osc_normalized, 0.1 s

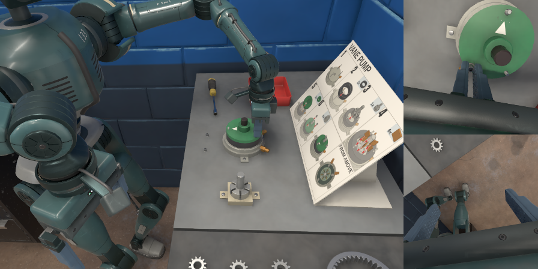R 385 -287 245, 0 0 -100, 0 -100 0, 110. L 529 208 79, 0 -1 -100, -27 96 -1, 9. Base. Camera 639 -440 636, -31 69 -66, 93 37 -6

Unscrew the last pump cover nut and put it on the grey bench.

[0.000, 0.000, 0.000, 0.000, 0.000, 0.000, -1.00, 0.000, 0.000, 0.000, 0.003, 0.007, 0.349, 0.99, 0.000, 0.000, 0.000]
